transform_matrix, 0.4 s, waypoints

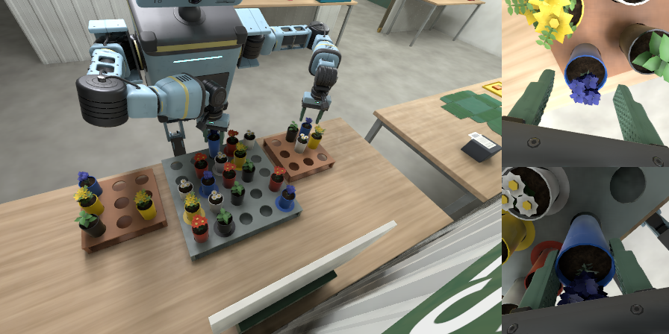R 301 -5 91, 0 0 -100, -56 -83 0, 50. L 327 442 99, 0 0 -100, -56 -83 0, 63. Base. Camera 923 -218 708, -55 35 -76, 44 89 10
right matrix: 0.830 -0.557 -0.002 0.301 -0.557 -0.830 0.005 -0.005 -0.004 -0.003 -1.000 0.091; gripper: 0.050
left matrix: 0.827 -0.562 -0.004 0.327 -0.562 -0.827 0.004 0.442 -0.006 -0.001 -1.000 0.099; gripper: 0.063
base: 0.000 0.000 0.000

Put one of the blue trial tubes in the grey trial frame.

right matrix: 0.830 -0.558 -0.009 0.300 -0.558 -0.830 0.005 -0.004 -0.010 0.001 -1.000 0.048; gripper: 0.046
left matrix: 0.827 -0.563 -0.003 0.327 -0.563 -0.827 0.000 0.442 -0.003 0.002 -1.000 0.048; gripper: 0.057
